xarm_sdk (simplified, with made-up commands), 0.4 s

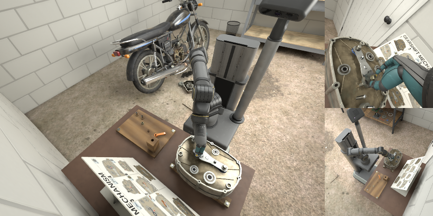R 400 104 141, 4 3 -100, 89 45 5, 14, tips 12 21 105, 13 58 105, 6 36 62. Base. Camera 700 189 695, -52 -44 -73, -60 79 -6
arm.set_servo_cartesian([400.5, 104.0, 141.1, 177.1, -0.2, 116.6])
arm.set_gripper_position(144)
arm.move_thumb(12.4, 20.7, 104.6)
arm.move_index(13.1, 57.7, 105.3)
arm.move_middle(5.6, 36.1, 61.7)
base.move(0.0, 0.0, 0.0)

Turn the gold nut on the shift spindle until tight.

arm.set_servo_cartesian([403.1, 102.8, 139.2, 176.6, -0.1, 172.9])
arm.set_gripper_position(142)
arm.move_thumb(12.3, 20.8, 104.6)
arm.move_index(12.8, 56.9, 105.3)
arm.move_middle(5.6, 36.0, 61.2)
base.move(-0.1, -0.1, 0.0)
